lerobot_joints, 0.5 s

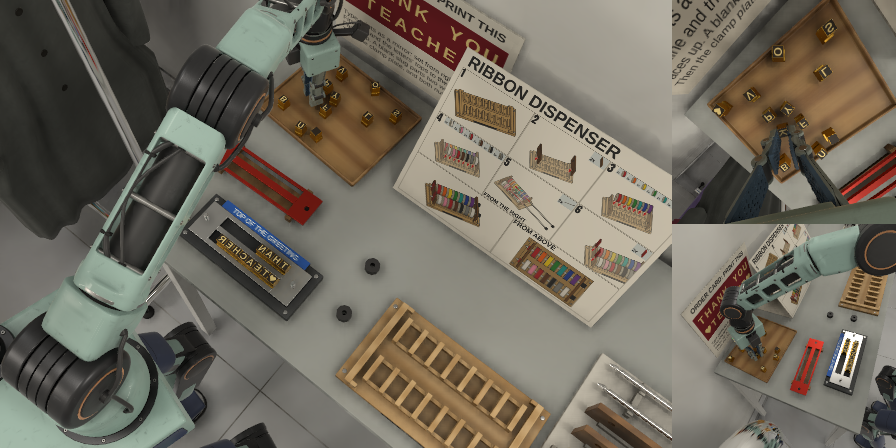R joints -19 59 17 64 -17 58 -131, 596 297 41, 0 1 -100, -22 -98 -1, 14. Torso joints 363. Camera 171 -299 1129, 25 30 -92, 81 -59 3
{"j1.pos": -18.9, "j2.pos": 59.0, "j3.pos": 16.7, "j4.pos": 64.5, "j5.pos": -16.6, "j6.pos": 58.3, "j7.pos": -131.0, "grip.pos": 10, "t1.pos": 362.9}

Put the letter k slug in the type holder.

{"j1.pos": -17.6, "j2.pos": 50.9, "j3.pos": 16.8, "j4.pos": 71.8, "j5.pos": -15.0, "j6.pos": 58.8, "j7.pos": -126.8, "grip.pos": 6, "t1.pos": 362.9}
